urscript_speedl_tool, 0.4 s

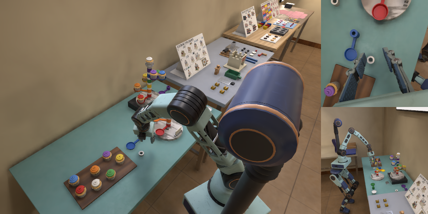R -41 868 744, 7 94 34, 98 0 -19, 48. Base. Camera 996, 3 64 76, 100 -4 0

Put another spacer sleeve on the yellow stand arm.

speedl(in_tool([-0.115, -0.062, 0.104, 0.00, 0.20, 0.01]), a=5)
rq_move(166)
set_base([0.000, 0.000, 0.000])
